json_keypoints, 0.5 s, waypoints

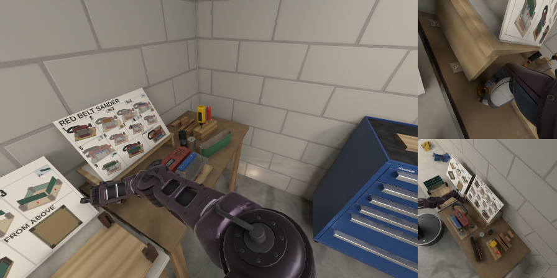R 645 -215 13, 7 5 -100, 56 -83 0, 10, tips 13 23 104, 13 55 105, 6 37 55, -8 34 50, -18 33 45. Base. Head -58 37. Camera 98 -76 659, 42 -68 -60, -85 -53 0
{"arm": {"points": [636.6, -221.4, 132.8, 636.6, -202.9, 13.3, 653.4, -227.9, 13.2], "thumb": [12.7, 23.1, 104.1], "index": [12.5, 55.1, 104.9], "middle": [5.6, 36.5, 55.4], "ring": [-8.0, 33.5, 50.1], "little": [-17.6, 33.2, 45.1]}, "base": [0.0, 0.0, 0.000], "head": [-1.011, 0.640]}

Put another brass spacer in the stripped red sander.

{"arm": {"points": [636.1, -221.2, 166.9, 638.9, -206.9, 47.3, 650.1, -223.5, 47.3], "thumb": [13.2, 29.7, 102.2], "index": [13.6, 48.2, 103.1], "middle": [5.6, 37.5, 53.9], "ring": [-8.9, 35.2, 49.3], "little": [-17.7, 34.5, 44.1]}, "base": [0.0, -0.2, 0.000]}
